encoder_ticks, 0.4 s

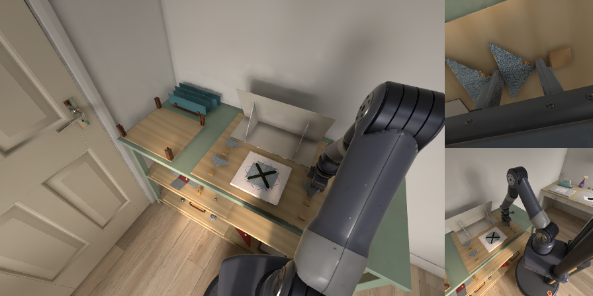R joints 23 49 94 0 37 91, 459 -170 33, -1 1 -100, -91 41 1, 49. Torso joints 528. Base. Head 5 49. Camera 19 160 752, 66 6 -75, 9 -100 0
2312,2609,3115,2052,2472,3080,49,528,0,0,2048,2110,2602

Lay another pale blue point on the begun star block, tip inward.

2290,2562,3122,2050,2513,3012,46,528,0,0,2048,2109,2601
